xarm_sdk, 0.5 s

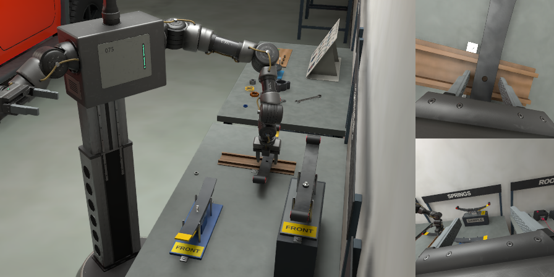R 435 -428 574, 75 66 -7, 66 -75 6, 110. L 411 489 29, -20 26 -94, 79 61 0, 64. Camera 1709 -863 1169, -69 54 -49, 62 78 0
right.set_servo_cartesian([434.5, -428.1, 574.4, 138.5, -84.6, 82.9])
right.set_gripper_position(850)
left.set_servo_cartesian([410.9, 488.8, 28.6, 180.0, -19.1, 127.5])
left.set_gripper_position(491)

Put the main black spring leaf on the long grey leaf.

right.set_servo_cartesian([434.5, -428.0, 574.4, 138.5, -84.6, 82.9])
left.set_servo_cartesian([411.2, 488.9, 31.9, 180.0, -19.1, 127.5])
left.set_gripper_position(274)
